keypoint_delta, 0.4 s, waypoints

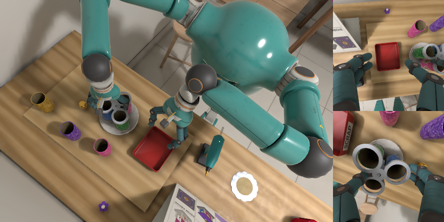R -122 687 290, 0 100 -1, -100 0 9, 89, tips 0 -54 146, 12 52 147, -12 53 147. L 59 608 172, -29 91 -30, -72 0 70, 73, tips 0 46 145, 12 -44 147, -12 -44 147. Base. Camera 812, 11 92 37, 99 -12 0

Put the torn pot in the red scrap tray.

R478448511485500500514500498t500507500i500495500m500494500 L484504520496500503503500497t500500500i500499500m500499500 B500501500
